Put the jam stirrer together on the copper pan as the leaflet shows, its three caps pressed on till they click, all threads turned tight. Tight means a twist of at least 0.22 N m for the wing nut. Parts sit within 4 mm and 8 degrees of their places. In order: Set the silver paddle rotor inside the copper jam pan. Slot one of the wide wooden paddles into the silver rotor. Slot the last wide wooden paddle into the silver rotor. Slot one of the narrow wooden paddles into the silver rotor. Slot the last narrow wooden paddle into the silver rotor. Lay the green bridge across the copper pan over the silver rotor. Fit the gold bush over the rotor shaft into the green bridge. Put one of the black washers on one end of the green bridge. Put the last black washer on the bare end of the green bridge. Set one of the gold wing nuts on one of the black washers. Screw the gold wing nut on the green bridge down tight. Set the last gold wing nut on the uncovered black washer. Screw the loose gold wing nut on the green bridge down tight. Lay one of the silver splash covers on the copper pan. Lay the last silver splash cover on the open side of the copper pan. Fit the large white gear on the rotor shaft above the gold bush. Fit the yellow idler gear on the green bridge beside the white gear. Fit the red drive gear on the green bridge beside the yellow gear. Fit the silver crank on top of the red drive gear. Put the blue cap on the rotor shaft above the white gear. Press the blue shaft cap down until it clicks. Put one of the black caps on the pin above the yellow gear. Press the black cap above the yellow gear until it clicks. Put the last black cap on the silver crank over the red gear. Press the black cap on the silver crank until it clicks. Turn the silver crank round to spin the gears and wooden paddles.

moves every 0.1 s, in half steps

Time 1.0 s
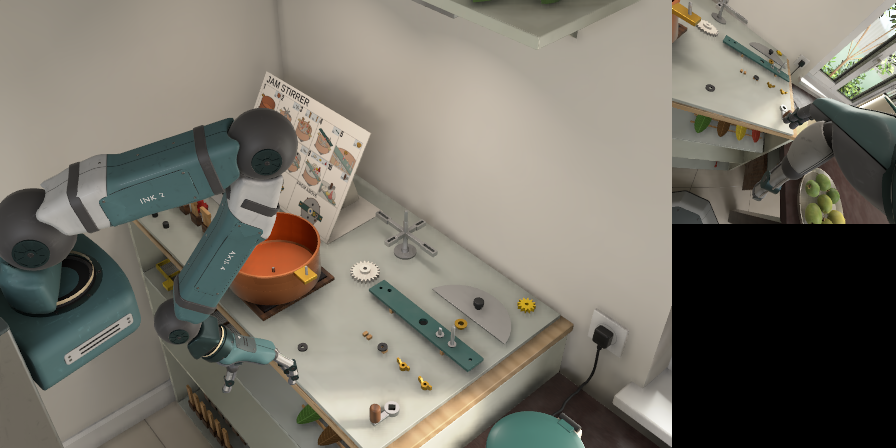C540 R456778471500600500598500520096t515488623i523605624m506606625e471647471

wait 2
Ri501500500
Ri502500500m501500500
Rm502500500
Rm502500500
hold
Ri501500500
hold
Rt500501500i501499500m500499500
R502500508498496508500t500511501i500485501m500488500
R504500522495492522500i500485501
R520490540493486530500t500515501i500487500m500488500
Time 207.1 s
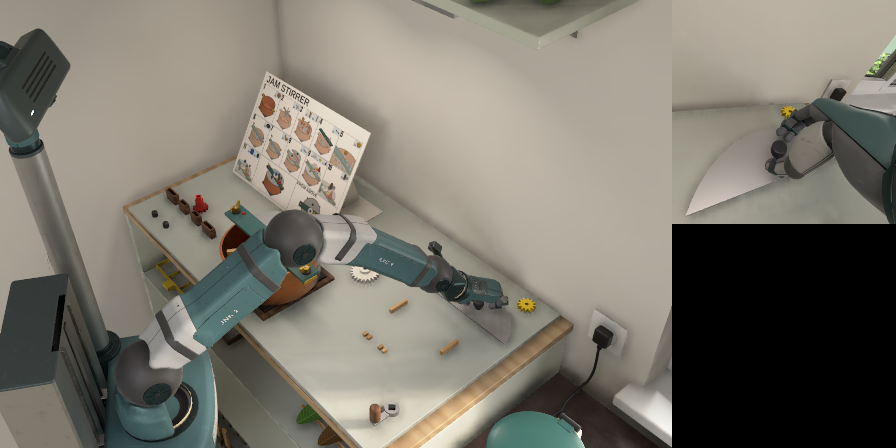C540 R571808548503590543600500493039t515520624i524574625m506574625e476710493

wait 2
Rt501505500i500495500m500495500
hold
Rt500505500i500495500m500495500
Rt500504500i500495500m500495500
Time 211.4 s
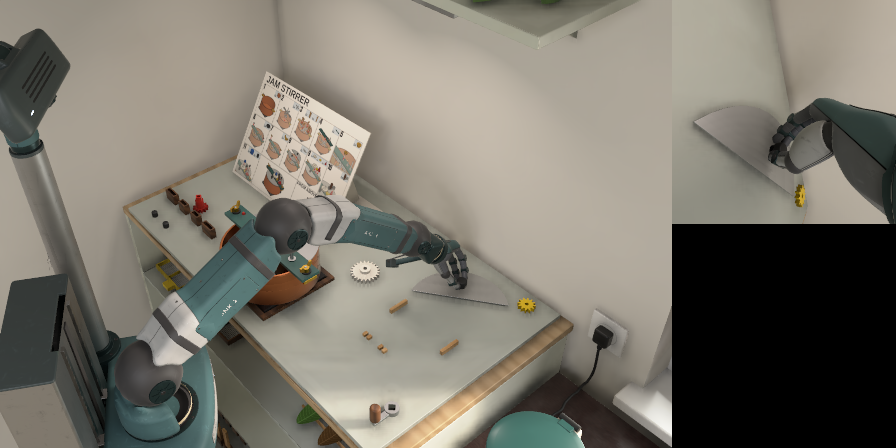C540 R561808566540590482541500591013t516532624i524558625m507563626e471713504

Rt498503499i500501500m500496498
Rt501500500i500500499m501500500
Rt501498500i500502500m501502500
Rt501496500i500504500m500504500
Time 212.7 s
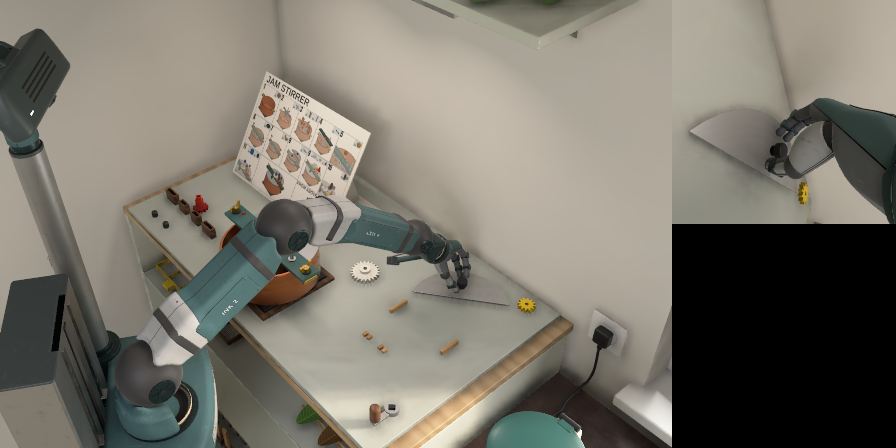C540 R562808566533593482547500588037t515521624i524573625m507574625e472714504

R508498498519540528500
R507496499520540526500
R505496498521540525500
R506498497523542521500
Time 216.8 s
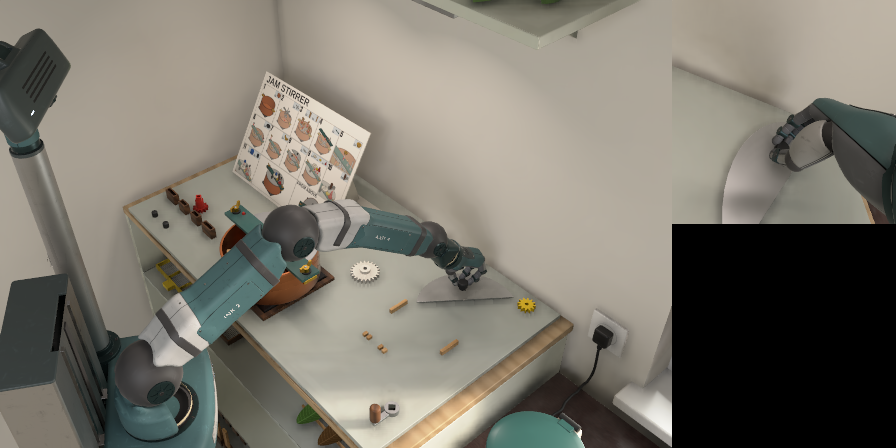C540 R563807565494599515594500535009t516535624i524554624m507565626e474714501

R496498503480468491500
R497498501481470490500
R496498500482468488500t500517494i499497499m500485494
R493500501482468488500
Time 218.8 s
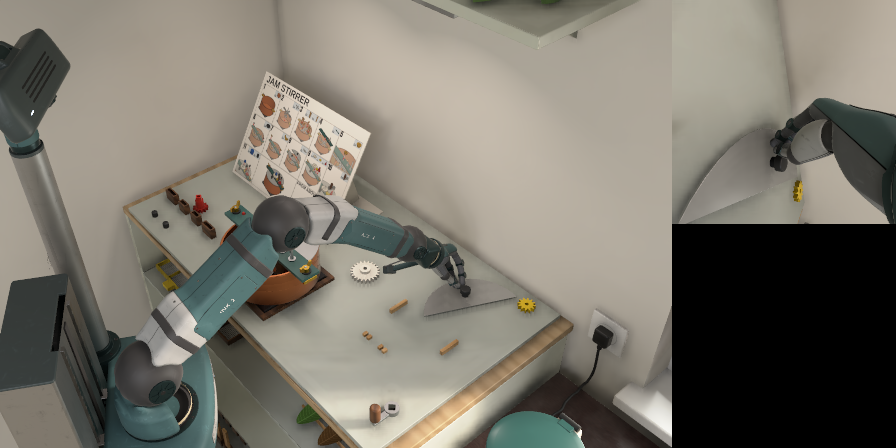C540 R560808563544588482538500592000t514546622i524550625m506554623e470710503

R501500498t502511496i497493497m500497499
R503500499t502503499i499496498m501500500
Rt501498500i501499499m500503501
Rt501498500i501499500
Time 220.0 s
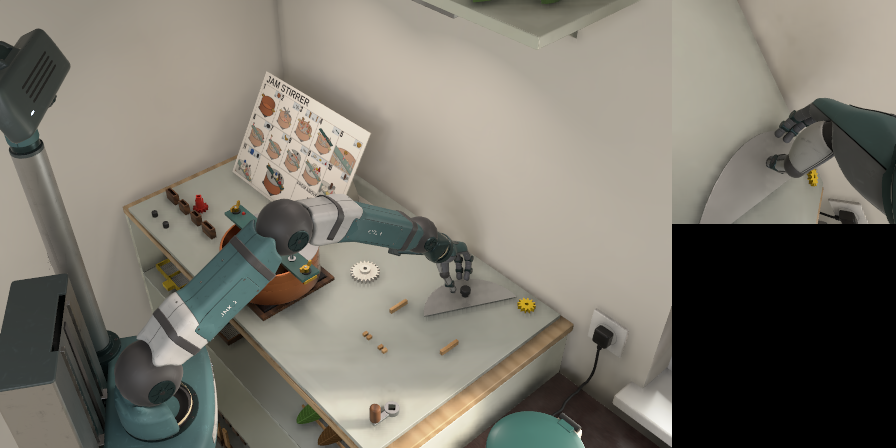C540 R560807563519597486562500579035t515522624i524571626m507573625e472712502

R506498497518534521500t500496500
R508498493519536519500
R510500490520536517500
R510502490519536515500
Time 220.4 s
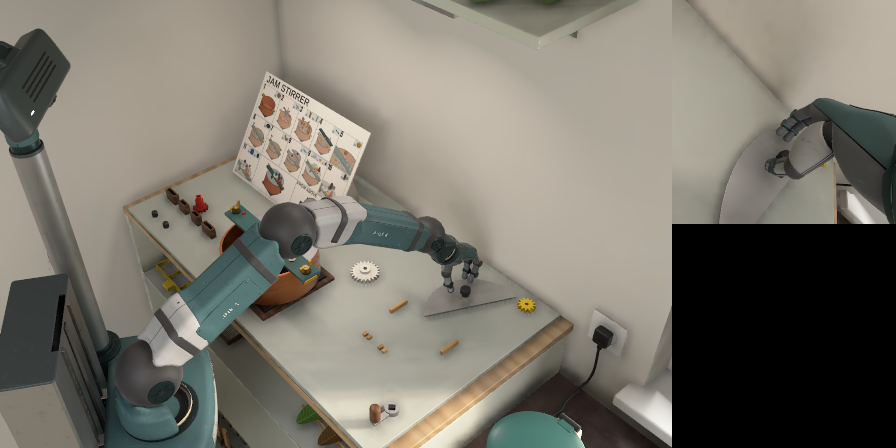C540 R562807562504600496580500560039t515520624i524574625m506574625e473713502

R509504487519536515500
R510504485522538514500
R508502484523538512500
R508502484525536509500
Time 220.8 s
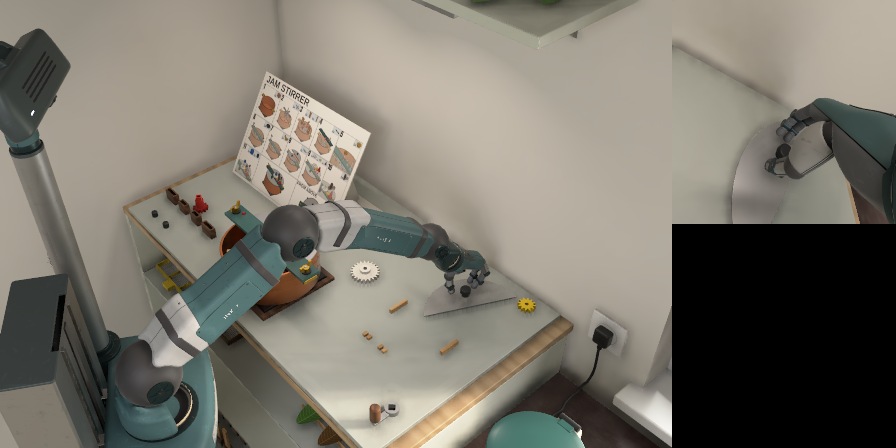C540 R563807560495599512593500537039t515520624i524574625m506574625e474713500

R508502486526536507500
R508504486526536507500
R506504485527534505500
R506504485528534503500
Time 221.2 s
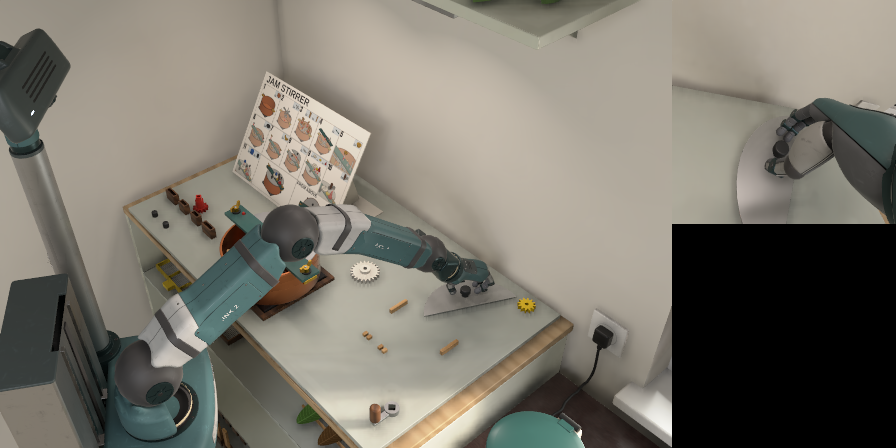C540 R564808558496595532599500513039t515520624i524574625m506574625e474712498

R502502488530532503500
R500502491529530502500
R498502495520518501500
hold
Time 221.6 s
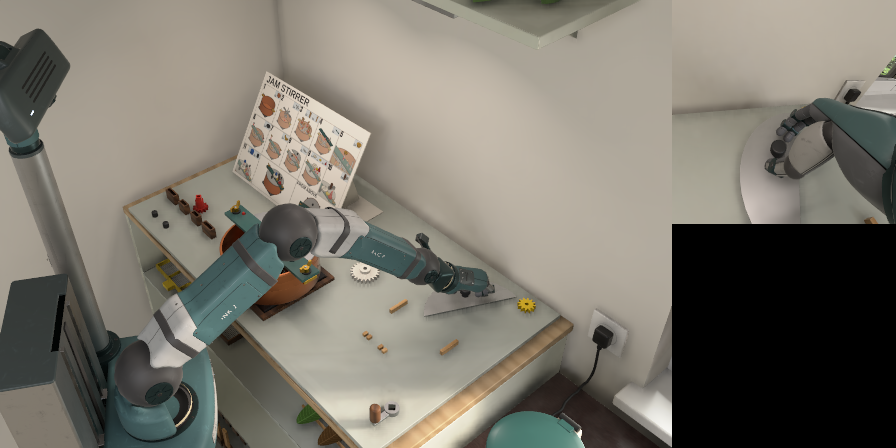C540 R565808557502588547600500496039t515520624i524574625m506574625e474710496

hold
R500500500500500500500t500506500i500495500m500495500
hold
Rt500506500i500495500
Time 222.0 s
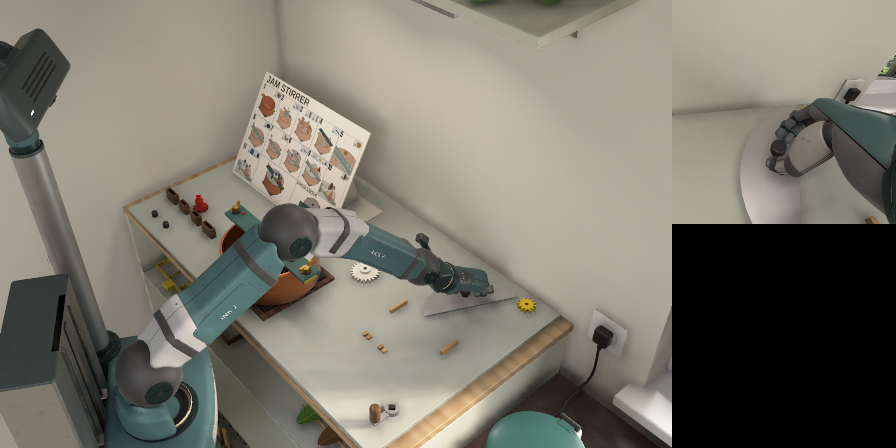C540 R565808557502588547600500495032t515523624i524571625m506571625e474710496

Rt500505500i500495500m500495500
Rt500504500i500495500m500495500
Rt500504500i500495500
Rt500504500i500495500m500495500
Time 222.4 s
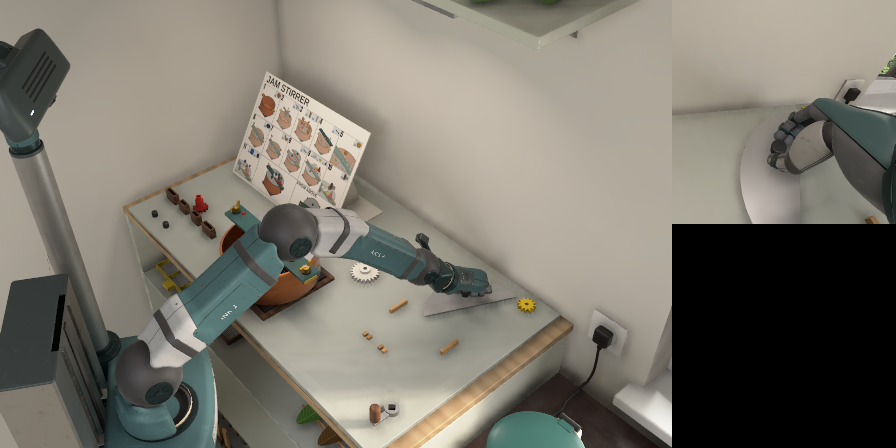C540 R565808557502588547600500495021t515528625i524564625m506565625e474710496

Rt500499500i500495500m500495500
Rt500499500i500495500
Ri500495500m500501500
R500500500t500504499i499499499m500499499
Rt501510498i499498499m500497499
Rt501513497i499497498m500495498
Rt501509498m500496499
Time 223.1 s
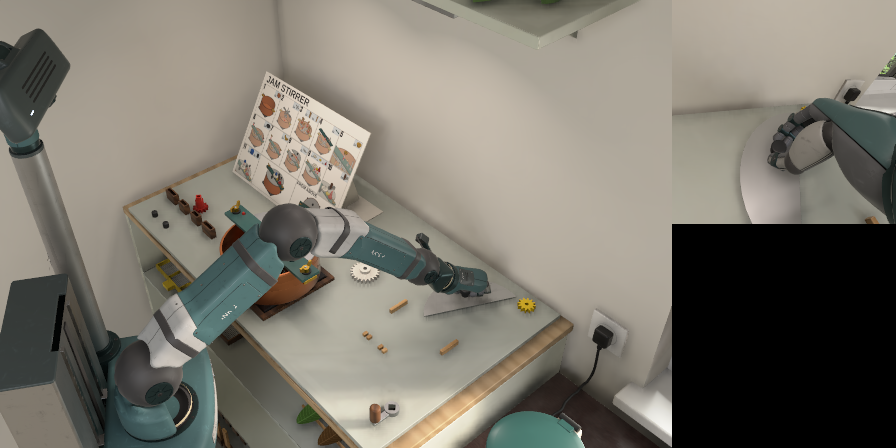C540 R565808557502588547600500495017t515529624i524560625m506562625e474710496

R500500500498498499500t501510498
R498498504489490499500m500495499
R499498506479480500500m500495498
R498498508475474500500t500509498
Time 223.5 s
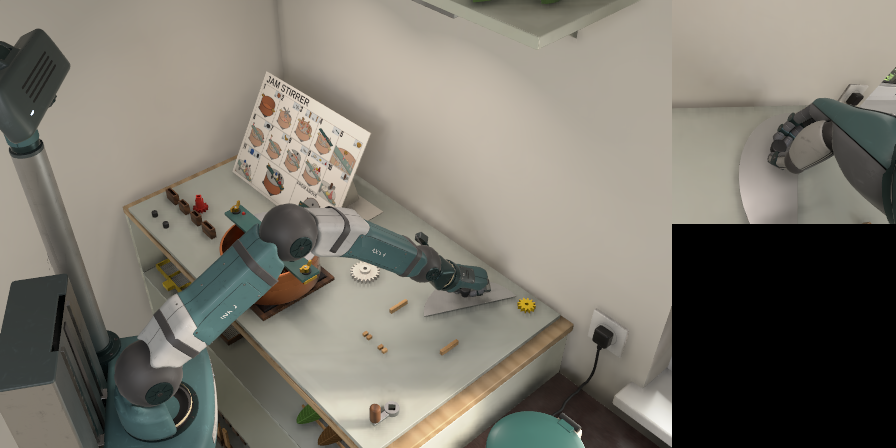C540 R565808558499591541600500502017t516529625i524561625m507562626e474710497

R498498508476474499500
R497498505477472497500
R497498505477472497500
R497498505478470495500
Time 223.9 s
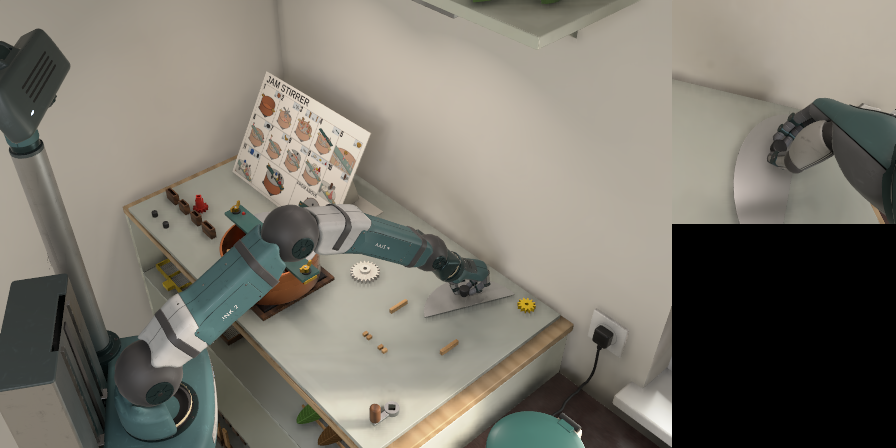C540 R564808558495597524598500522016t516530625i524560625m507562625e475712498

R497498505479470493500
R495498504480470491500t498510497i499495499
R495500504480470491500t498511497m499495498
R494500506480470491500t498512496i499494498m499494497
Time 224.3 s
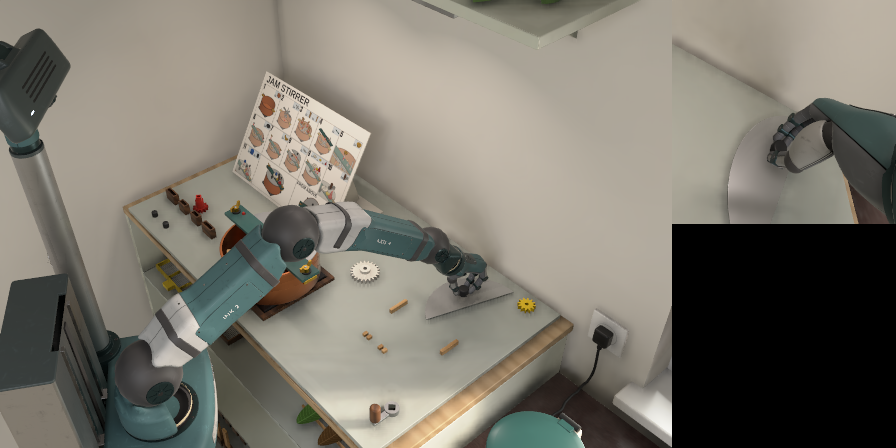C540 R563808558497600508591500542015t517530624i524560625m506562625e475713499

R494500506482470491500i499494498
R493500505483470489500
R493500505482470488500t497511497
R493500505482470486500
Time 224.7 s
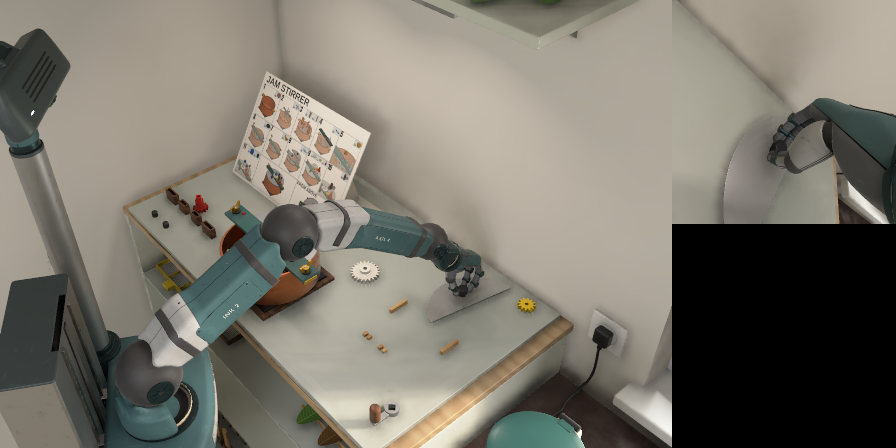C540 R563808559504600495580500560015t517531624i524560625m506561625e474713500

R494500503482470486500
R492500502483470484500
R492500502483470484500
R492500502486472484500t496511497i499496499
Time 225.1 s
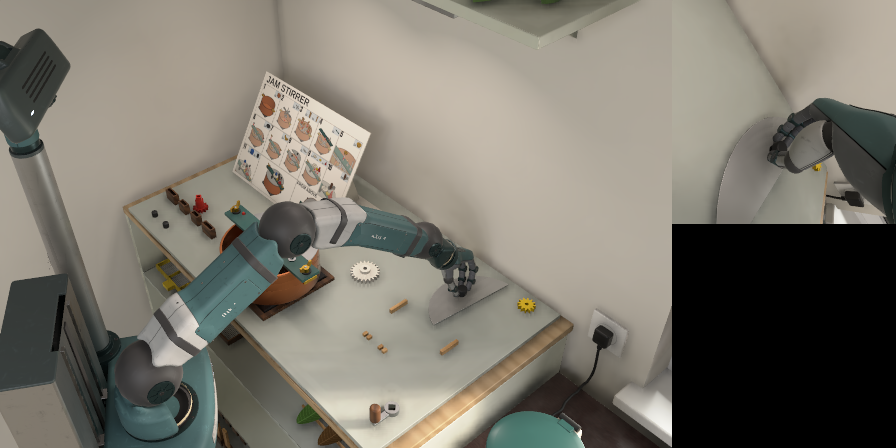C540 R562808559515598487567500574014t517531624i524559625m506562625e473712501

R492502502487472482500
R492502502486472479500
R493504501488474480500t495510497
R496502500491484486500
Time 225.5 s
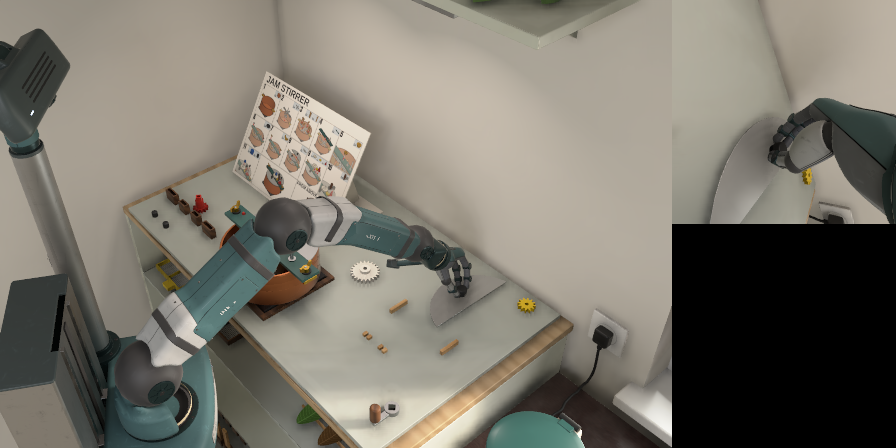C540 R561808559533593482550499587014t516531624i524559625m506562625e471710501

hold
hold
R488500496500500500500m500492497
R478500491
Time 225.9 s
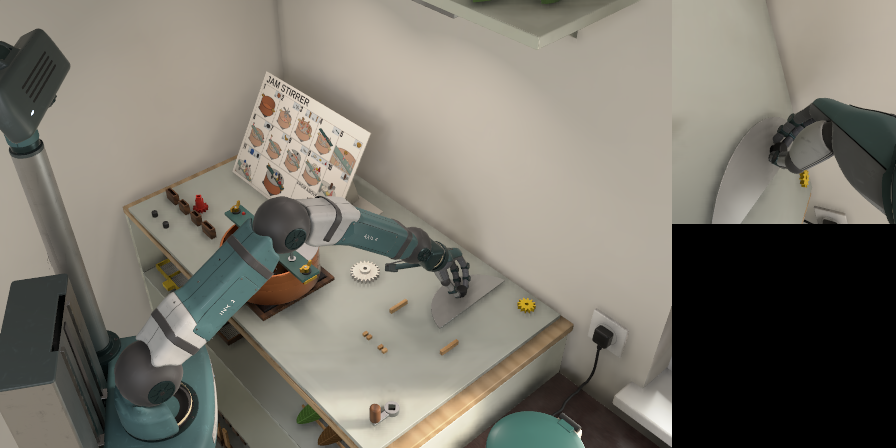C540 R560808559536592481547500588014t515531624i524558625m506563625e471709501

R471500487
R473500488
R483500493
R493500496
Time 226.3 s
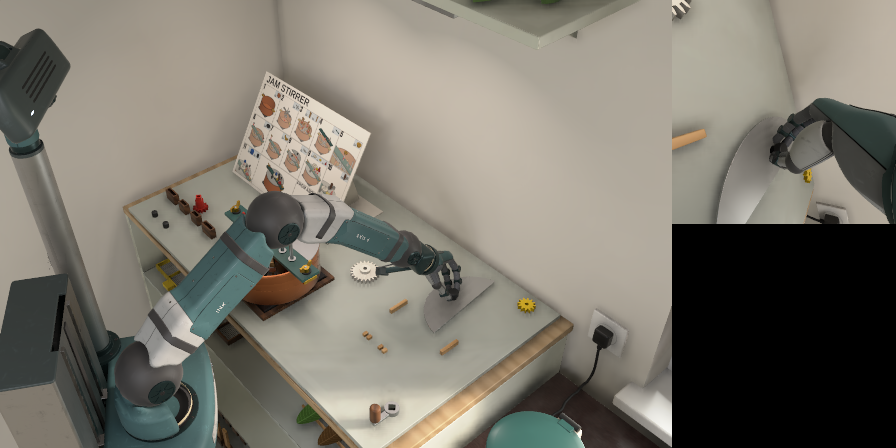C540 R555808557536592482547499588014t514531624i523558625m506563625e468705500

Rt498508498i500499500
Rt498506498i500501500m501493497
Rt499505499m500494498
Rt500502500i500500499m500498500
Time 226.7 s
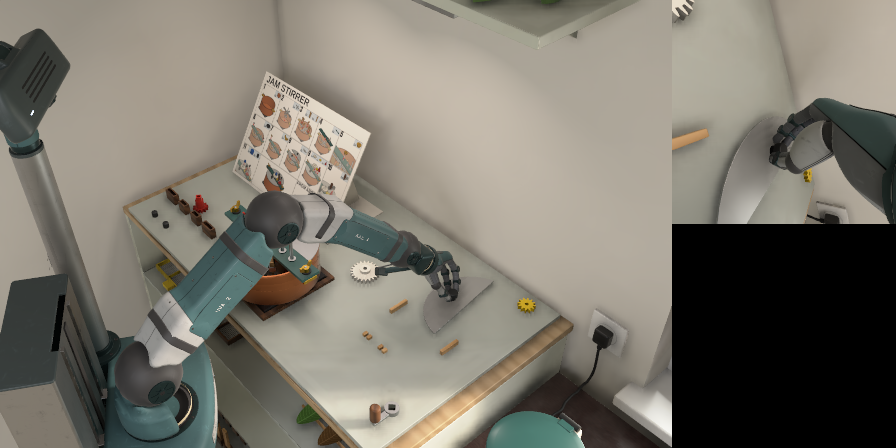C540 R555808557536592482547499588015t514531624i524558625m506563625e468705500

Rt500499500i500501500m499501500
Rt500498500i500503500m500504500
Rt500496500i500505501m500505500
Rt501489500i500513501m500512500
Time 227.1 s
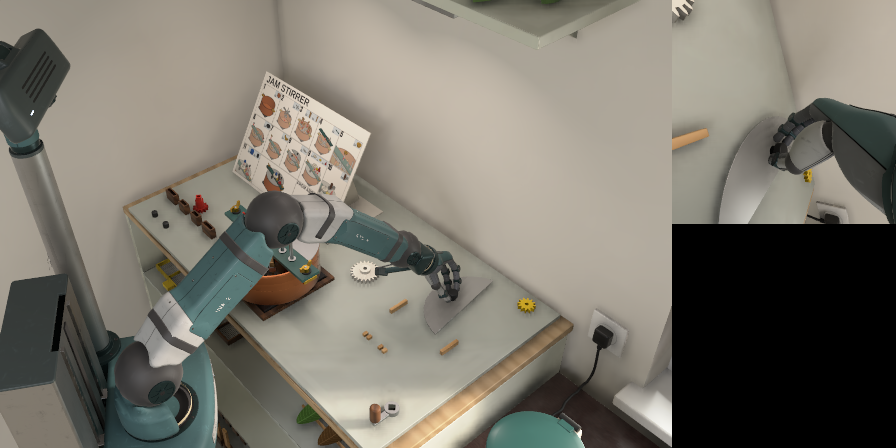C540 R555808557536592482547500588020t514528624i524561625m506566625e468705500

Rt501490500i500512501m500508500
Rt501494500
Ri500505500
Rm501500500
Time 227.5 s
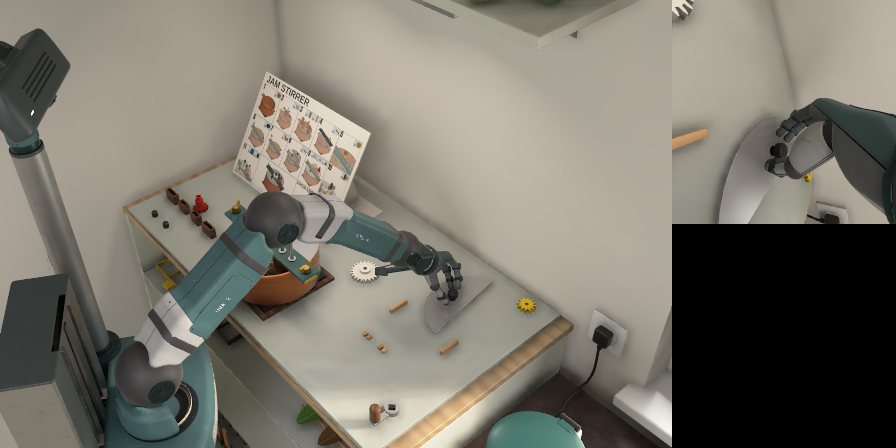C540 R555808557536592482547500588039t515520625i524573625m506574625e468705500

hold
hold
R502496501
R512476499505508503500
R523456499512518507500
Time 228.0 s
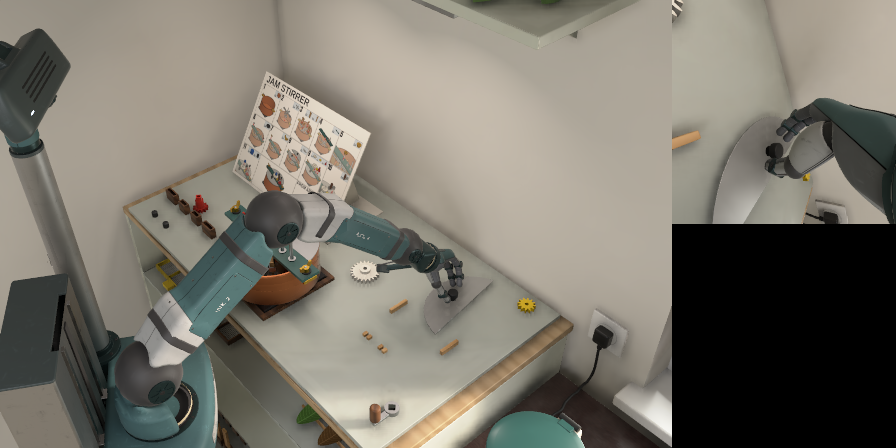C540 R556806557534593483550498587039t515520625i524574625m507574625e468705499

R535458498520526509500
R538476500522530509500
R541492499524530510500
R541498499524530510500
